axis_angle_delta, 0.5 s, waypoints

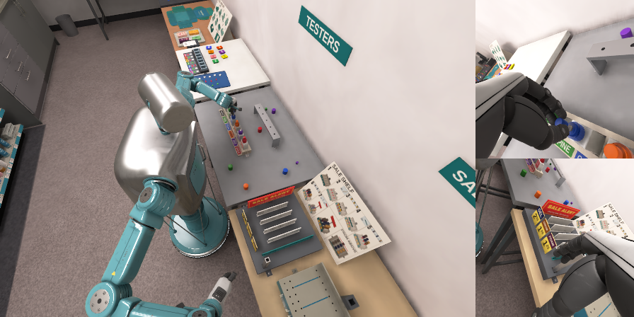R 280 -484 188, 0 0 -100, 50 86 0, 96, tips 15 -12 123, 24 105 124, 4 106 125. L 271 487 134, 1 6 -100, -16 -98 -7, 7, tips 16 -36 123, 24 -58 125, 6 -59 125. Base. Camera 355 -535 1114, -4 56 -83, 100 4 -2

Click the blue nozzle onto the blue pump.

right position: 0.0 0.0 0.0; rotation: 0.74 0.10 -0.67 0.1; thumb: 0.0 0.0 0.0; index: -0.1 0.0 0.0; middle: 0.0 0.0 0.0
left position: 0.0 0.0 -0.7; rotation: -0.56 0.83 -0.02 0.9; gripper: 0.0; thumb: 0.0 -0.4 -0.1; index: -0.1 0.3 0.0; middle: 0.0 0.2 -0.1
base: 0.0 0.0 0.0
